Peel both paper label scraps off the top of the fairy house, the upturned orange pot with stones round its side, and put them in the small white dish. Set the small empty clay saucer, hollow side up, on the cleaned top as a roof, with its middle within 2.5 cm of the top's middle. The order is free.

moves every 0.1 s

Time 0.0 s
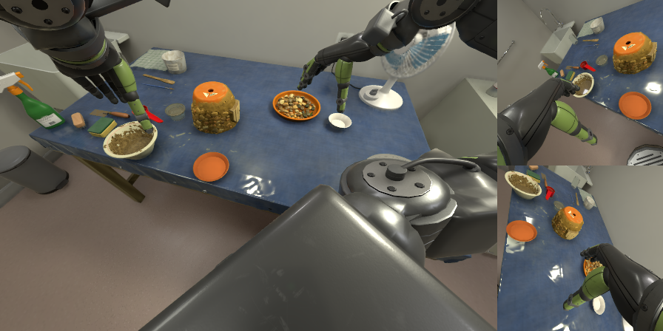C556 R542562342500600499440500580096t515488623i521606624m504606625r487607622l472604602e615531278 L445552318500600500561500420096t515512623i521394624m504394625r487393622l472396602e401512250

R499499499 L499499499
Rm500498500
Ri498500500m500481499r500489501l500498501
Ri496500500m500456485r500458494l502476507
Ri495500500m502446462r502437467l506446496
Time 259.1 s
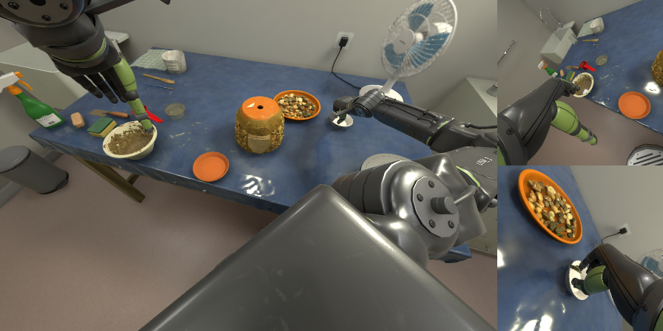C556 R595625398526594521479485597006t515532625i515561625m506544575r490540566l478539559e613563294 L446552318500600500561500420096t515512623i521394624m504394625r487393622l472396602e401512250

R501493502496499491500
R502494505495499486500
R503495505493499484500i499500501
R503495505493499483500
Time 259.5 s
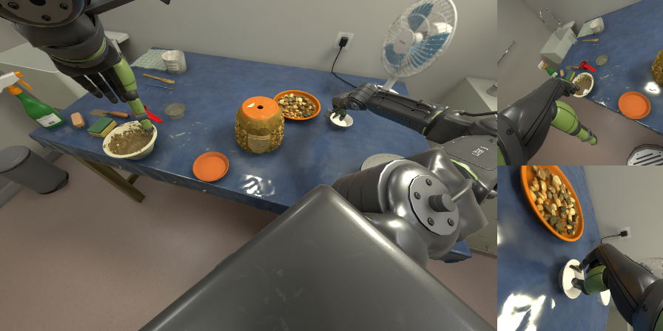C556 R597623399542590514476496597006t515532625i515562625m506544575r490540566l478539559e611559301 L446552318500600500561500420096t515512623i521394624m504394625r487393622l472396602e401512250

R504495505493499482500
R505498504493498482500
R505500503492498483500i500499499
R505503502492499483500
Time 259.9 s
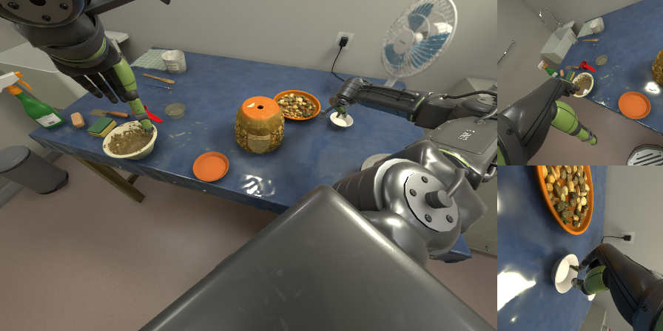C556 R600622401564577506475514596006t515532625i515561626m506544575r490540566l478539559e606555310 L446552318500600500561500420096t515512623i521394624m504394625r487393622l472396602e401512250

R505504502493499483500
R505505502493498482500
R505506501493498483500i499501500
R503504500495499488500
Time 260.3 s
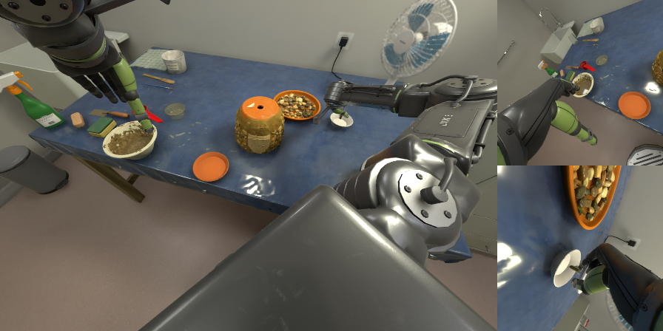C556 R603624402581558500479530593005t515532625i516560625m506544575r490540566l478539559e599552319 L446552318500600500561500420096t515512623i521394624m504394625r487393622l472396602e401512250

R502503499497500493500
R502501499499500497500i499501500
hold
hold
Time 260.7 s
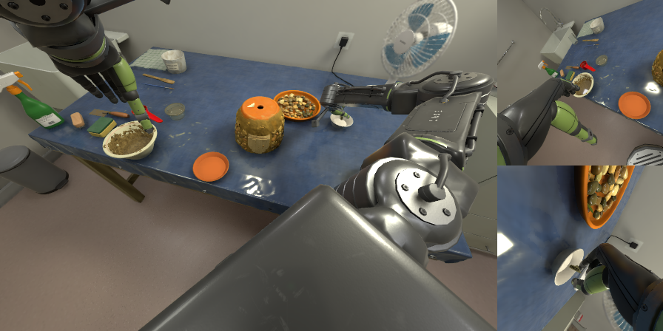C556 R604625402585553498481534592006t515532625i515561625m506544575r490540566l478539559e597552322 L446552318500600500561500420096t515512623i521394624m504394625r487393622l472396602e401512250

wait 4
R499499498
hold
hold
hold
